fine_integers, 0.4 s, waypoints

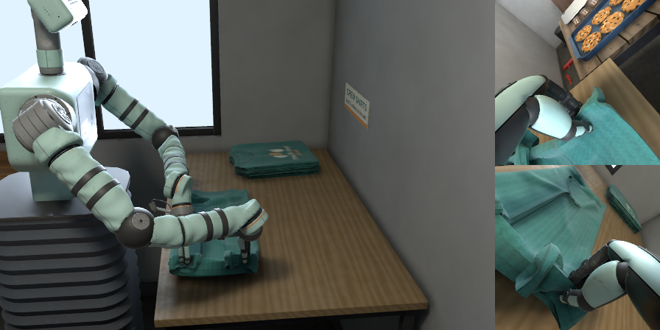R 488 -148 78, 0 0 -100, 8 100 0, 4, tips 13 22 105, 18 39 104, 4 39 105. L 318 -147 78, 0 0 -100, -18 98 0, 3, tips 12 -29 105, 17 -46 105, 4 -45 105. Base. Camera 387 -1358 856, 8 92 -38, 100 -9 0
48831,-14771,7777,-1284,-31356,-4,433,1311,2180,10508,1777,3869,10435,415,3877,10540,31782,-14734,7751,-2806,31270,-62,348,1211,-2948,10486,1690,-4589,10543,390,-4524,10545,0,0,0

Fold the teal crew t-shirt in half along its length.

48997,-12156,12455,-1259,-31353,-4,43,1503,4658,9698,1574,2636,9822,422,3221,10180,32068,-12106,12450,-2802,31282,-44,0,1513,-5039,9684,1654,-3385,10044,376,-3861,10235,2,1,-1
